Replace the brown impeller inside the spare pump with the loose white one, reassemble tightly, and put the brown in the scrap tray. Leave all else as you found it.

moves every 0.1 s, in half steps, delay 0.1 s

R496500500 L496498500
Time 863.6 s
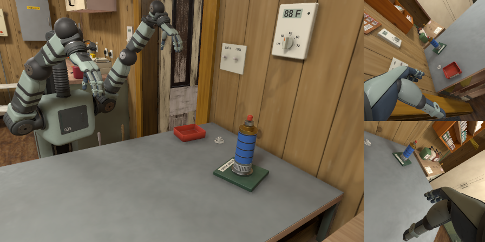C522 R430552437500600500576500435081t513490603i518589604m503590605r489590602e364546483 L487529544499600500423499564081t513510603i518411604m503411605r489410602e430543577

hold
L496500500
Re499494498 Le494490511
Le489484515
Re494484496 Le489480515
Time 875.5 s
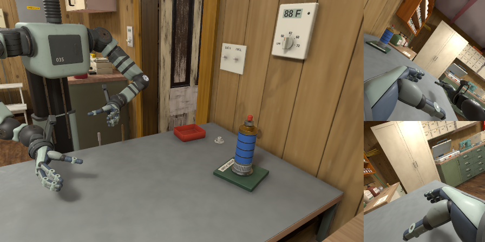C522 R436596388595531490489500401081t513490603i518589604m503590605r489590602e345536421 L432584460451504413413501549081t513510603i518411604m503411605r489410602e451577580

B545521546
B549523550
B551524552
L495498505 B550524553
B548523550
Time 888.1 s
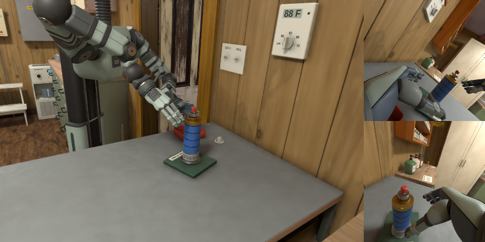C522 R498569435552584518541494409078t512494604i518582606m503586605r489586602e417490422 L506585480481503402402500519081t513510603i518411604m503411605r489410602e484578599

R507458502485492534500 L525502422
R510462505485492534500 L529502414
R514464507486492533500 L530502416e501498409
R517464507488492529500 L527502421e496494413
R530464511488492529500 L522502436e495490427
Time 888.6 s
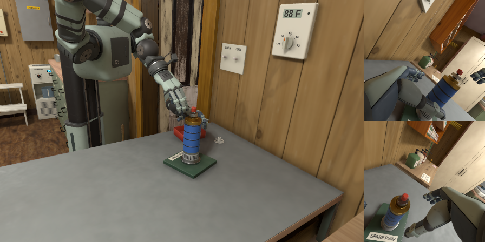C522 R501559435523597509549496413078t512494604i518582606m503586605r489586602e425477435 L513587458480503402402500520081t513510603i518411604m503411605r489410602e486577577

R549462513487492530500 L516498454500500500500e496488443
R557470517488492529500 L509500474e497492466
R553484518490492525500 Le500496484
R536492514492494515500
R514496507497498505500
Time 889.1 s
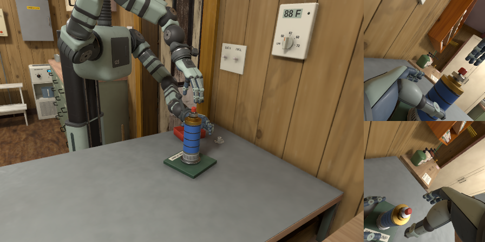C522 R513553438500600500555500416078t512493604i518582606m503586605r489586602e440473449 L516587451480503402402500520081t513510603i518411604m503411605r489410602e485575569

hold
R494498500
L498498501
hold
Rt500499500i501504499m501501500r500491500
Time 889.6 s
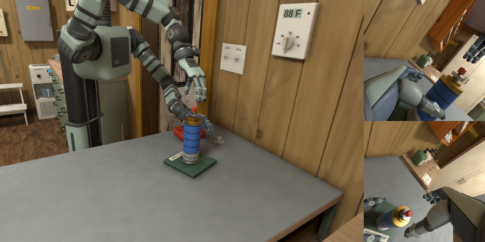C522 R513553438500600500555500416078t512493604i518582606m503586605r489586602e441473450 L516587451480504402402500520081t513510603i518411604m503411605r489410602e485575569

Rt500497500i501506499m501502500r500471494
Rt501497499i502506498m502503500r502452473
Rm501503500r503460460
Rt500499500r502481462
Rr501496479
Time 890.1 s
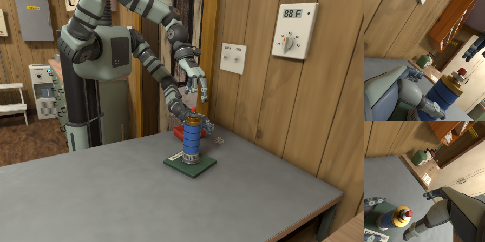C522 R513553438500600500555500416081t513490603i520586605m505589606r492534564e441473450 L516587451480504402402500520081t513510603i518411604m503411605r489410602e485575569

hold
Rt500501501i500501500
R497508503t500504501i500497500m500496500r500500499 L495500494t500497501i500503501m500504500r500504500
R497520503t500508501i500494500m500493500 L491502481t500493501i500507501m500507500r500507500
R497536503t500510501i500491500m500490500 L488502471t500490501i500510501m500510500r500510500
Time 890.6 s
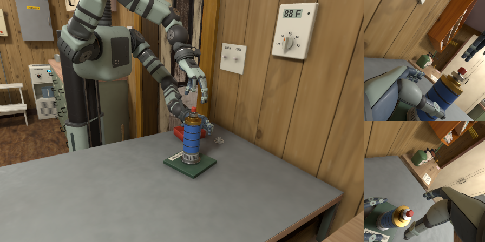C522 R513555438500600500555500416079t512493604i520583606m505586606r492534556e441474449 L515587449480503402402500520080t513507604i518415605m503414605r490414602e484575567

R497548503t500510501i500491500m500490500 L485502465t500489500i500510500m500510500r500510500
R497548503i500490500m500489500 L485504465t500490500i500510500m500511500r500511500
R497538503t500504499i500490500m500489500 L487504466t500498500i500499500m500501500r500506500
R497526503t500503498i500489500m501489500 L490502479t500489500i500505500m500503500r500506500
R497522503t500506499i500489500m501489500 Lt501476498i500512499m500506499
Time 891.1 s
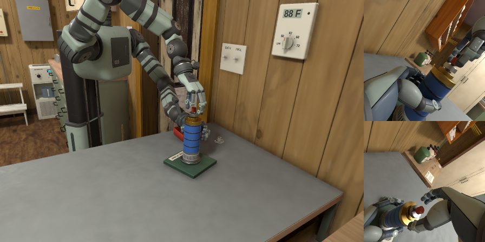C522 R512566438500600500555500416050t512505605i520567606m505569606r492534556e445479448 L512588440480503402402500520059t513496605i518425606m503425605r490427602e481574558

R498514504t500508500i500489500m500489500 L498498501t502465493i499520498m500511498
Rt500510500i500495500m500494500 Lt502466493i499518498m500509499r500506500
Rt500511500i500495500m500494500 Lt503464491i500521497m500511499
Rt500511500i500499500 Lt502467492i500519497m500510499
Rt500502499i500496499m500497499 Lt502470494i500517498m500509499
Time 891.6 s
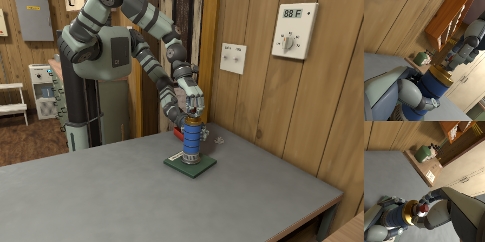C522 R512568438500600500555500416026t512520605i520558606m506557606r492534556e446480448 L512588440480504402402500520051t513493605i518429605m503429605r489429602e481574557

Rt501510497i499491498m499493497r500500498 Lt501475496i500513499m500507499r500504500
Rt502517494i499488496m499490495 Lt501481498i500510500m500505500r500503500
Rt502522493i498486496m499488495r500500497 Lt500486499i500507500m500503500r500502500
Rt503524491i498486495m500487494 Lt500489499i500505500m500502500r500501500
Rt503525490i498485495m500486494r500500498 Lt500487499r500502500
Rt503528489i498481494m500483493r500500498 Lt501479497i499510499m500505499
Rt502526490i498482494m499483494r500500498 Lt502472496i499514499m500507499r500504499
Rt502523492i497484495m499485495r500500498
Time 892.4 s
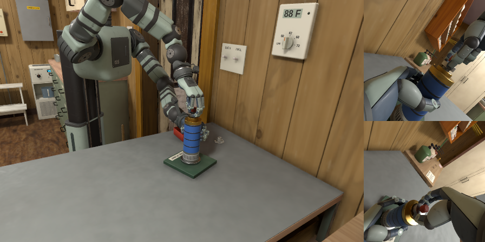C522 R512568438500600500555500416021t513522604i521554605m506555605r492534551e446480448 L512588440480504402402500520052t513494604i517429606m503429605r489429602e481574557

Rt501518495i497488497m499489496r500500498 Lt501474496i500513499m500506499
Rt500512497i498491498m500491497r500501498 Lt501475496i500512498
Rt500508498i498493498m500493498r500501498 Lt501476497i500511499m500505499
Rt500506499i498494498m499495498 Lt501477497
Rt500504499i499495498m499496498r500501499 Lt501478497i500510499
Rt500503500i499495499m500496499r500501500 Lt501480498i500509500m500504500
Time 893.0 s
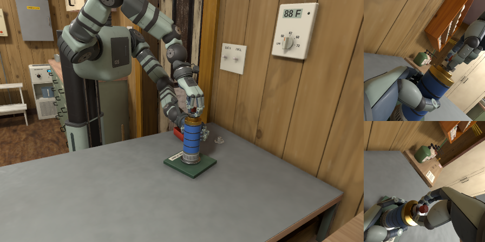C522 R512568438500600500555500416024t513519604i520555606m506555606r492536548e446480448 L512588440480503402402500520052t513494605i518429606m503429605r489430602e481574557

Rt500507499i499494499m500495499
Rt501512498i499492498m500493498 Lt500481498r500503500
R498500504500476500500t501512497i499491497m500492497 Lt501479498
R497500503500438500500t500509498i499492498r500500499e451506444 Lt501477497i500511499m500505499
R495498504500412500500t500506498i499494498m500494498 Lt501476497m500506499
R495498504500404500500m499495498 Lt501475496i499512498
R495498504500404500500t500505499
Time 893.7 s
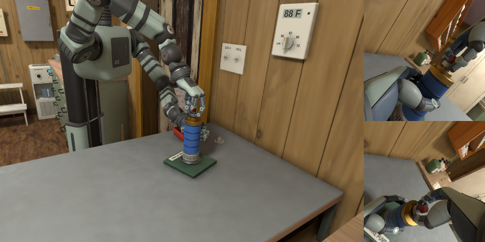C522 R512568438500600500586500449023t513520604i521555606m506555606r492536547e433481435 L512588439480504402402500520052t513494605i518429606m503429605r489430602e481574557

R495498504500402500500t500509498i498493498m500494498 Lt501477497i500511499
R497498503500402500500t500514497i498490497m500491497 Lt501478497i500510499m500505499
R497498503502404499500t500516496i498489497m500490496 Lt500480498i500509500
R496498501502428499500 Lt500482498m500504499
R496498501500464500500t500514496 Li500509500
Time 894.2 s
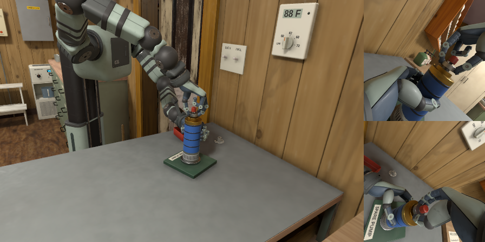C522 R513568438500600500595500531022t513520604i520554606m506555606r492536547e426488427 L512588440480504402402500520052t513493604i518429605m503429605r489430602e481574557

Rt500512497i498490497m499491497
Rt500511497i498491497m499492497 Lt500479498i500510499
Rt500510498r500501500 Lt500478497i499511499m500505499
Ri499492498m500493497 Lt501477497r501503500
Lt501478497
hold
Rt500509498 Lt501479498i500510499
Rt500504499i499496499m500497499
R497496500t500499500i499500500m500499500
Ri500501500m500501500
Rt500499500
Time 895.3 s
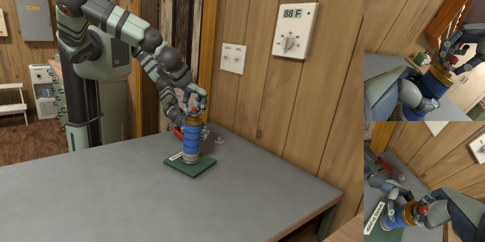C522 R512568438500600500592500540025t513519604i520556606m505556606r492537547e427488427 L512588440480504402402500520052t513494605i517429605m503429605r490430602e481574557

R497498500500524500500t500499500i500500499m500501500e496504495
R498500501500562500500t500498500i500501500
R497500503500588500500t500495500i499505499m500505499r500500501 Lt501478497i500511499m501505500r500502500
R498500504498596501500t500492500i499511499m500511499r500499504
R500498503498596501500t500491501i499514499m500512499r500497505
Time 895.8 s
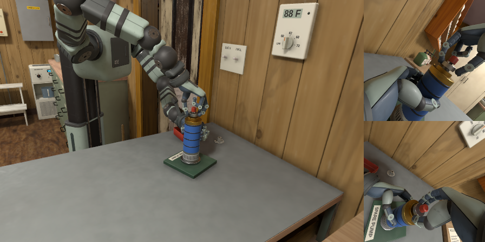C522 R512568438500600501600500494033t513516604i520560606m505561606r492537548e428484430 L512588440480504402402500520052t513493604i518429605m504428605r490430602e481574557

R501498504499596498500t500494500i500507500m500507500r500498506
R500498503499596498500t500498500m500502500 L500498503
R498500504500594500500t500501500i500498500m500499500r500500503 Lt500480497i499510499
R498498504500572500500
R498498504500536500500
